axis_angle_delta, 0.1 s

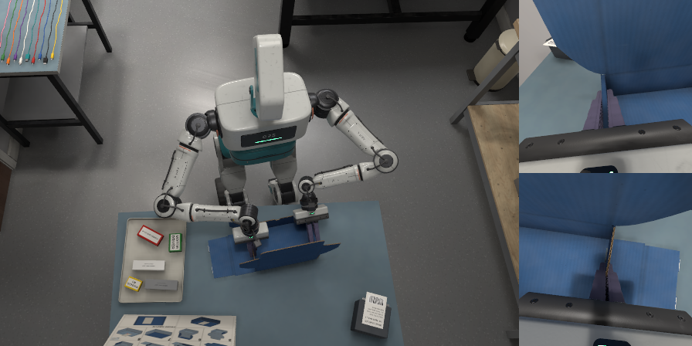R 484 -130 18, 33 -1 -94, -2 -100 0, 2. L 526 113 46, 84 -1 -54, 0 -100 3, 9. Base. Camera 814 -216 1654, -37 11 -92, 22 98 2

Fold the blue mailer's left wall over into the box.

right position: -0.2 -0.1 -1.0; rotation: 0.09 0.82 0.57 1.3; gripper: 0.0
left position: 0.2 0.1 -0.4; rotation: 0.90 0.42 0.10 1.4; gripper: 0.0
base: 0.0 0.0 0.0
